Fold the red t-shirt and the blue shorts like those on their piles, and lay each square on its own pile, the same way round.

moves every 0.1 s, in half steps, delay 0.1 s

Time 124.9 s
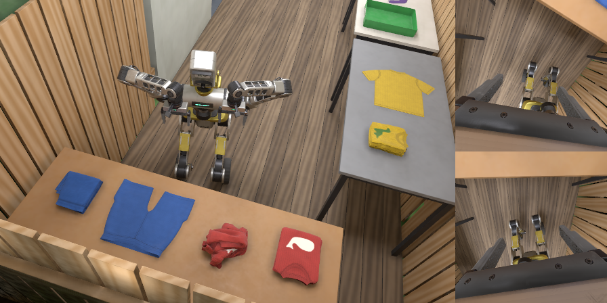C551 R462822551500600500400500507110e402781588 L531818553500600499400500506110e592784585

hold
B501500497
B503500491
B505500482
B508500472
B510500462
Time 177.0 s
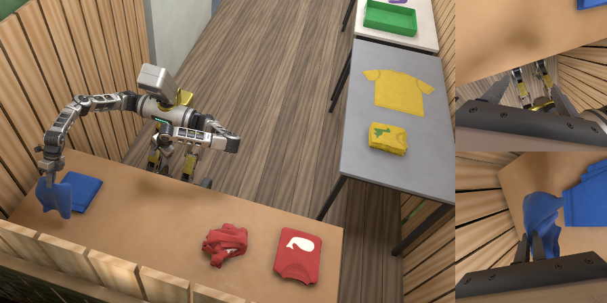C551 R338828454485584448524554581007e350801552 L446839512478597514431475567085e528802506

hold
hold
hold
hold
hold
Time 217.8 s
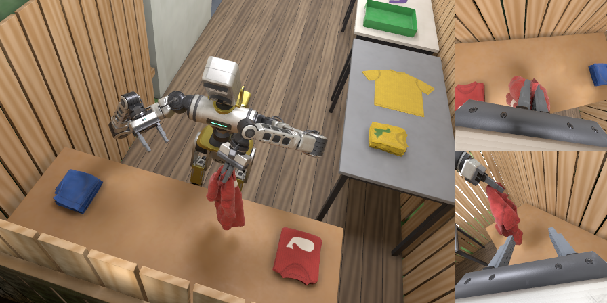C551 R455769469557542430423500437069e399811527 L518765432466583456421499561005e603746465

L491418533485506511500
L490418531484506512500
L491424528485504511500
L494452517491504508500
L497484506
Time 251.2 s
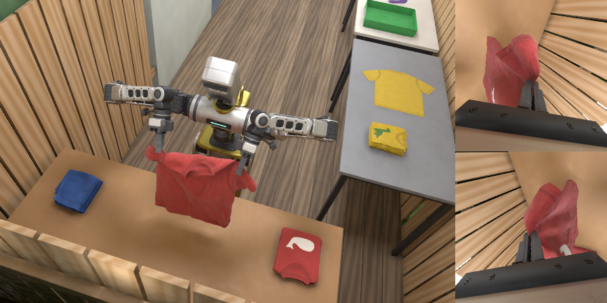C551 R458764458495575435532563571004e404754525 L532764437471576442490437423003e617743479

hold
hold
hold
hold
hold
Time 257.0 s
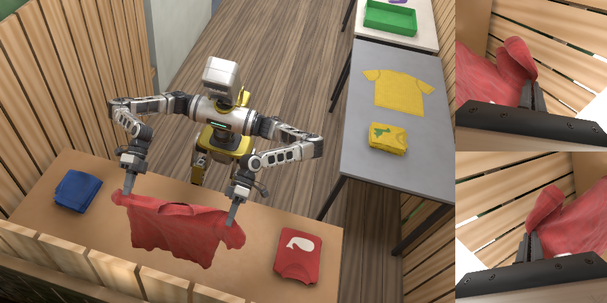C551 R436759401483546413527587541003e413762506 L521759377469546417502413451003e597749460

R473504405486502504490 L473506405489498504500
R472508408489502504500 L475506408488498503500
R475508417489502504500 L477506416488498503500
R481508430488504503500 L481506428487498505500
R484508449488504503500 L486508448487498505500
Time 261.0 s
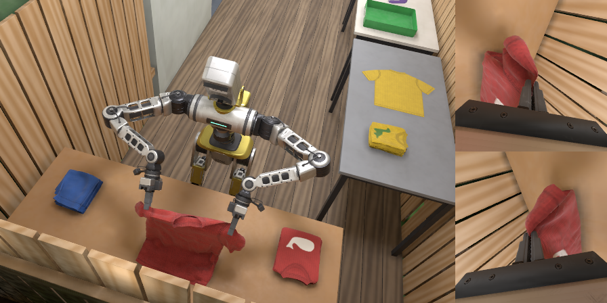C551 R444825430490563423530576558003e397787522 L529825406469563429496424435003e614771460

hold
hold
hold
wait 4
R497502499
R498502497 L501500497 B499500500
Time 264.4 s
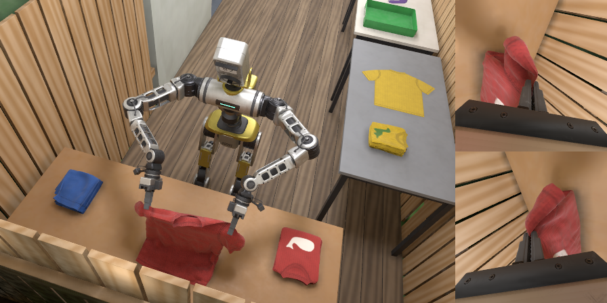C551 R444825431489563423530576558003e417787537 L529825407469563429496424435003e606771481

R494500481 L493500479 B489500500
R493500483 L495500480 B490500500
R494500485 L495500484 B491500500
R495500487 L497498488 B493500500
R496500489 L497500490 B494500500
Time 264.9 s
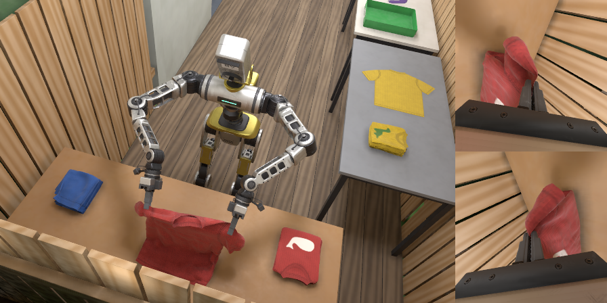C551 R444825431490563423530576558003e421787540 L529825407469563429496424435003e604771485

R497500490 L498500492 B496500500
L499500494 B497500500
R499500498
hold
hold
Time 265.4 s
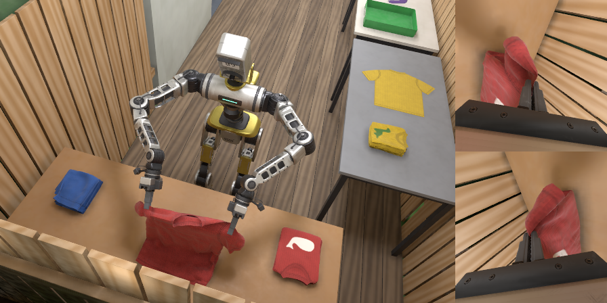C551 R444825431490563423530576558003e423787540 L529825407469563429496424435003e603772487

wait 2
L500500500
R500498500
L500498500
Re500506500 Le501506502
Re500510500 Le502510503
Re498512501 Le502512503
Re500514500 Le502512503
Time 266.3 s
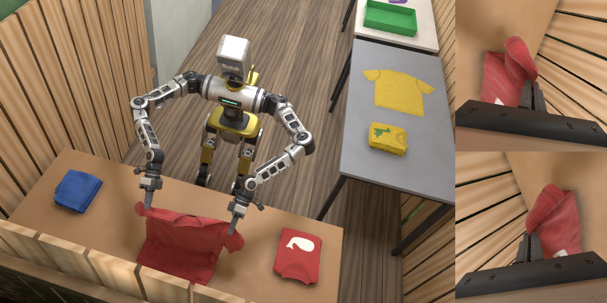C551 R444825431489563423530576558003e423789540 L529825407469563429496424435003e603773487

Re500516500 Le502516503
Re500518500 Le503518505
Re500520500 Le503522505
R500498500e502522499 Le501522506
Re502522499 Le501524506
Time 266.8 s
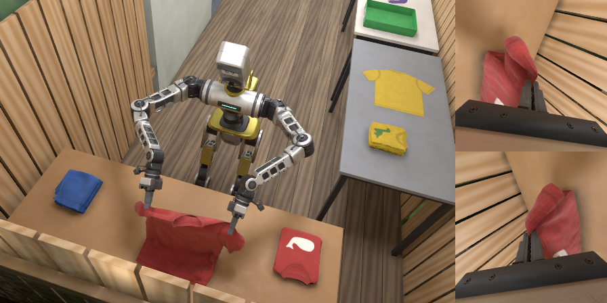C551 R444825431489563423530576558003e423794540 L529825407469563429496424435003e604779488

Re502522499 Le500526504
Re502520499 Le500524504
Re503520498 Le499522505
Re504522500 Le499524505
Re504524500 Le499526505
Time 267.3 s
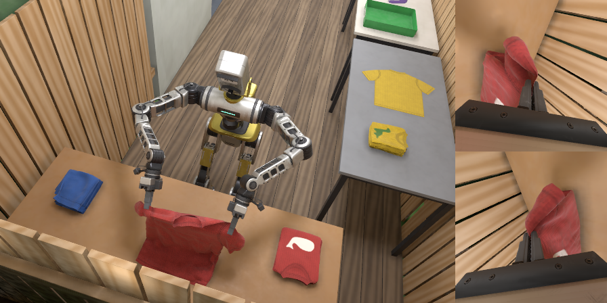C551 R444825431489563423530576558003e424800540 L529825407469563429496424435003e604785490

Re506524499 Le499526505
Re506524499 Le499526505
R500500500e506522499 L500500500e496526505
Re506518499 Le498522504
Re504514500 Le498518504
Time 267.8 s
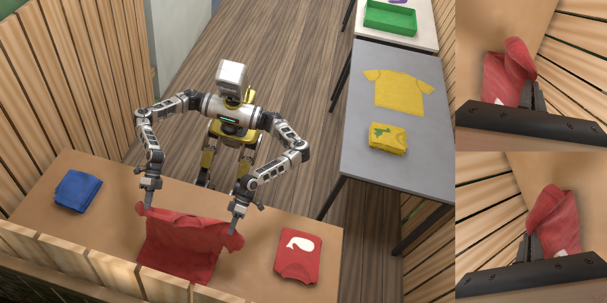C551 R444825431489563423530576558003e426806540 L529825407469563429496424435003e603792491

R498500501 L500500500
Re502508499 Le498510501
R500502500 L500502500
hold
hold
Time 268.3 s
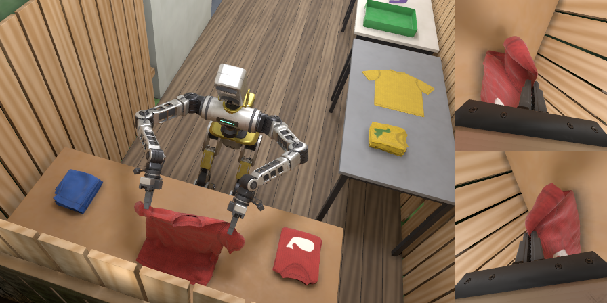C551 R444825431489563423530576558003e426808539 L529825407469563429496424435003e602794491

hold
hold
hold
hold
L500500500
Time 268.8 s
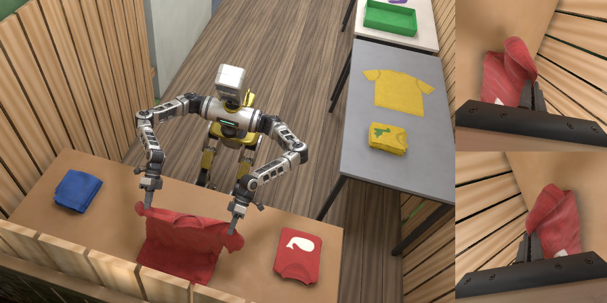C551 R444825431489563423530576558003e426808539 L529825407469563429496424435003e602794491

hold
hold
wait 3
R504518519 L506516519
R509534536502500499500 L512534537502500499500
R512542544 L514540545
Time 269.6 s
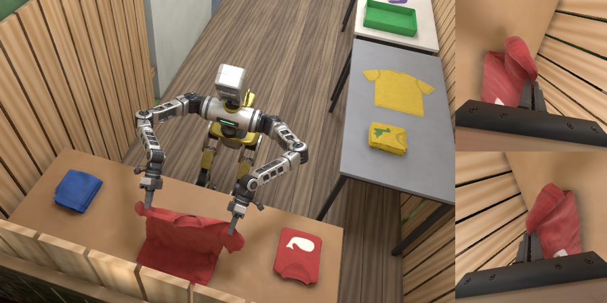C551 R444826432489563423530576558003e425808540 L530826408469563429496424435003e604794492

R513542543 L513540543503502501500
R513542543504498500500 L513540543504502500500
R513540543 L514540545
R512540544 L514540545503500498500
R513540543503500498500 L513540543
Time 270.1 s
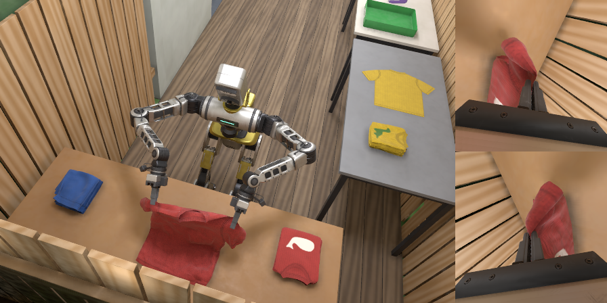C551 R448838445491564424530575559003e417813549 L534838421468564430495425434003e615797495

R513542543 L513542543
R512542544 L513542543502500499500
R512540544503500501500 L514540545503502498500e522508510
R512540544504500500500 L513540546e519508510
R513542546 L513540546503500501500e521512509
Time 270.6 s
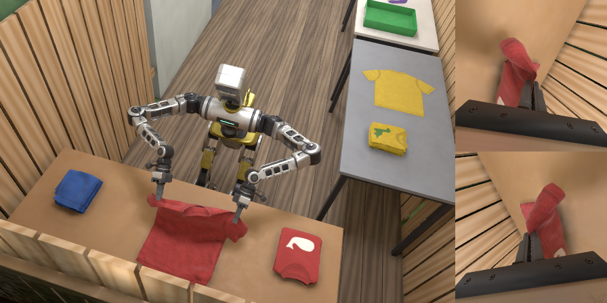C551 R451848456491565425530574561003e413817555 L537848432469566431494427432003e620800496

R513542546502500499500 L514542545
R513542546 L514542545502500499500
R513542546503500498500 L513542546503500498500
R513542546 L513542546
R512540544503498501500 L514538545
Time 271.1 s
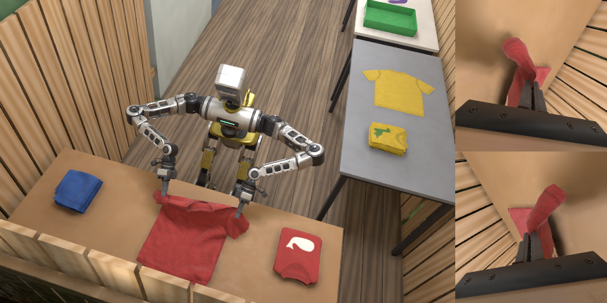C551 R455859468492567426531572562003e409822561 L540859445469567433494428431003e625805498

R511536542503498501500e492508518 L513536543502502499500
R511534540e491504517 L511534540
R510530538502500499500e495508515 L510534538503500498500e511510503
R510530538 L511530535e508508502
R509528536504500500500 L511526535503500501500e507510505
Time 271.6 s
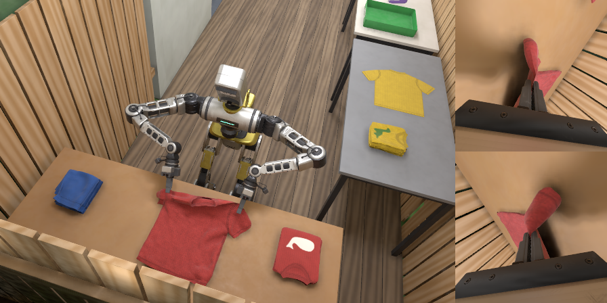C551 R458869480493568427530571563003e407825566 L543869456469568434493429430003e629810500

R508528534 L511528535
R507526533 L510526533502500499500
R507526533502500499500 L509526532503500498500
R509524532 L509524532e514526504
R508522530504500500500 L508522530e512532505
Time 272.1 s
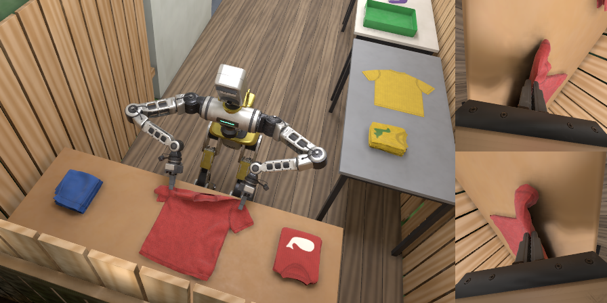C551 R460876489493569428531570565003e406828570 L546876465469570435493430429003e631813500

R507520528 L510520529502500499500e509518504
R508520526 L508518526
R505512516 L505510516
hold
L500500500
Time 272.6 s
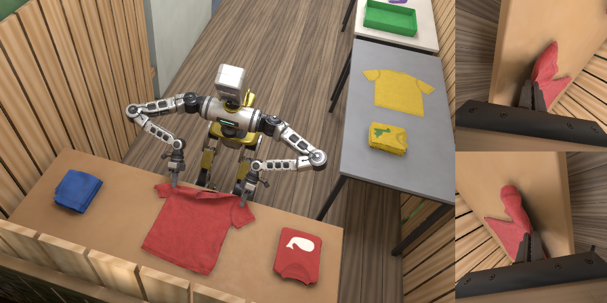C551 R462881496493570429531569566003e406830573 L548881472469571436492431428003e633818501

L500500500
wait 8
R501500502502500499510 L500500500502500499510
R501498502502500499508 L501500502503502501508
R501496502503500498515 L501498502503502501510
R502494503 L499496503
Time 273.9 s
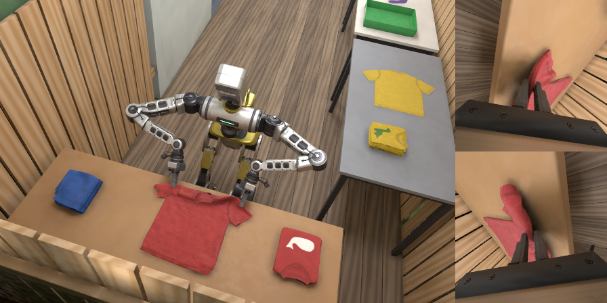C551 R462881496494571430531568566012e406830573 L548881472469571437492432427013e633818502

R500494504503500498511 L499496503503500498519
R501496506 L501496506
R502496508504498500500 L502496508504500500500
R503498510509498499500 L503498510508502498500
R503498512512498497503 L504498511511504496504
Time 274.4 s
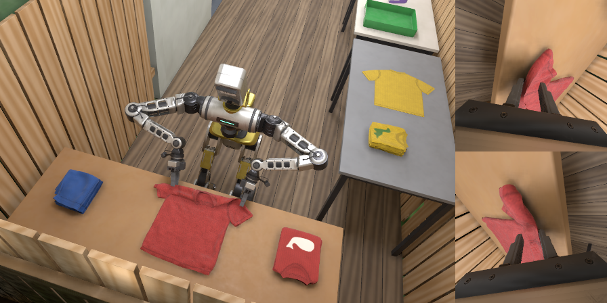C551 R463879497495574433531565569032e406828573 L548880474469574440491435425032e634817502

R505498516513498495500 L505498516514502496500
R506498522511498496503 L506498522514502496500
R508500526512498497500 L505498525512502497500
R509498527514498496500 L507500524512502497505
R509498527514498496500 L504500514508502498500
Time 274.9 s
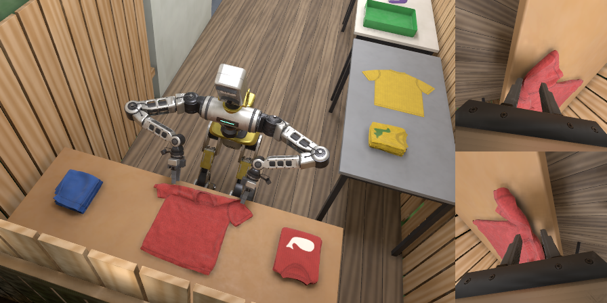C551 R464879503499581442532555577038e405826574 L550879479471581450487445418041e635815504

R508498526512496497500
R505500516508498498500
R501500506503500498503
hold
hold
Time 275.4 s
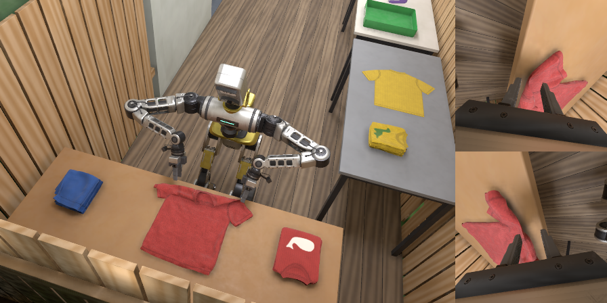C551 R466879507501586448532549581041e405826575 L550879480471583452486447416041e635815504

hold
hold
R500480496505490504512 L499480498505510493508
R501462490511480507515 L497462495508518486506
R502456487515478510500 L494454494509522483500
R502460487515478510504 L493458495509524483500e485462497
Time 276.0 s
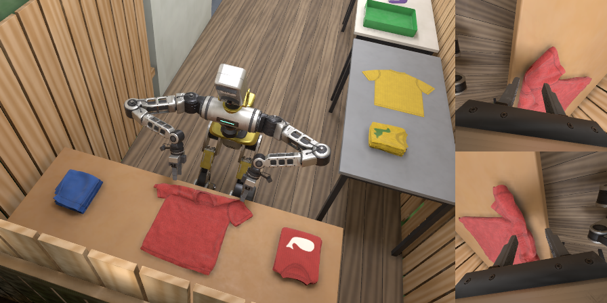C551 R466872506503589454520544587056e406822573 L549873479473587459473452416047e635810504

R502464487515476510500e510470473 L492462493509524483500e481460495
R503470485515476510505 L491468492509524483500
R503476482512474509500 L488476491507526484500
R502480480509470508505 L485480490505530485500
R501482478508470509500 L484482488504530486500
